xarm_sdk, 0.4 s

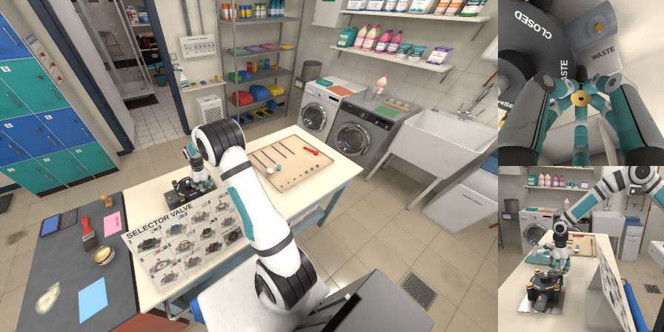R 654 17 100, 0 -1 -100, -98 -19 0, 21, tips 0 -18 145, 17 -6 144, 11 15 145, -11 15 146, -17 -6 145. Base. Head -33 44. Camera 11 142 856, 59 -39 -70, -55 -83 0
arm.set_servo_cartesian([654.0, 16.8, 100.1, 180.0, -0.9, -78.8])
arm.set_gripper_position(115)
arm.move_thumb(0.0, -18.5, 145.0)
arm.move_index(16.9, -5.6, 144.1)
arm.move_middle(11.1, 15.1, 145.4)
arm.move_ring(-10.9, 15.4, 145.7)
arm.move_little(-16.8, -5.9, 145.3)
base.move(0.0, 0.0, 0.0)
head.move(-33.5, 44.5)

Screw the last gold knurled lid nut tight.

arm.set_servo_cartesian([654.5, 16.7, 101.1, 180.3, -0.6, -77.8])
arm.set_gripper_position(122)
arm.move_thumb(0.0, -19.5, 145.1)
arm.move_index(18.2, -5.7, 144.3)
arm.move_middle(12.1, 15.2, 145.4)
arm.move_ring(-10.9, 16.5, 145.7)
arm.move_little(-17.8, -5.9, 145.3)
base.move(-0.1, -0.2, 0.0)
